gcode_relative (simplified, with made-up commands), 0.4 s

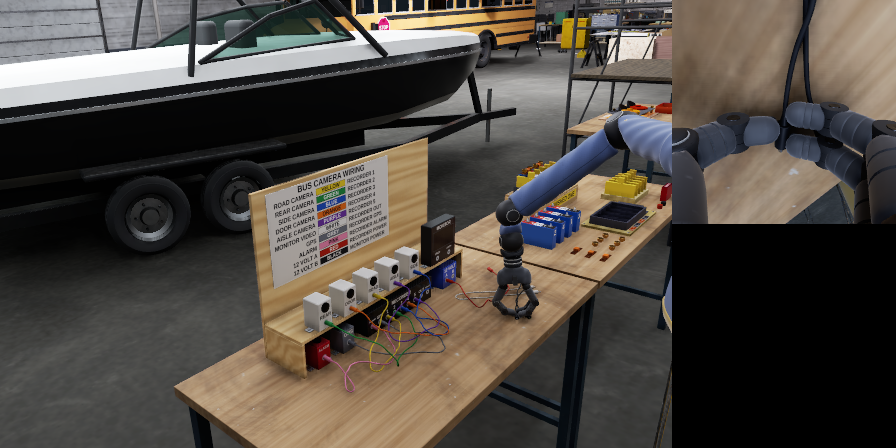R 446 -679 6, -12 14 -98, -99 -7 11, 4, tips 0 -15 158, 15 11 159, -15 13 160. Base. Camera 553 1134 1012, 26 -90 -35, -97 -26 -5

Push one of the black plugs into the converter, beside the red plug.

G91 G1 X-0.1 Y-0.6 Z6.3 A0.0 B0.0 C0.0 S0.0
M100 (thumb) 0.0 9.6 -5.7
M100 (index) 0.0 -7.2 -3.8
M100 (middle) 0.0 -6.4 -3.0
